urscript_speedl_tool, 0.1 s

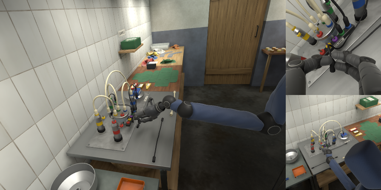R -102 611 828, -74 60 32, 66 55 51, 1, tips 0 -14 158, 15 4 160, -15 14 160. Base. Camera 701, -5 47 88, 99 12 0

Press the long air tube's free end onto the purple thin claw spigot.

speedl(in_tool([0.098, -0.033, 0.026, 0.16, 0.66, -0.36]), a=5)
rq_move(255)
set_thumb([0.000, 0.000, 0.000])
set_index([0.000, 0.000, 0.000])
set_middle([0.000, 0.000, 0.000])
set_base([0.000, 0.000, 0.00])
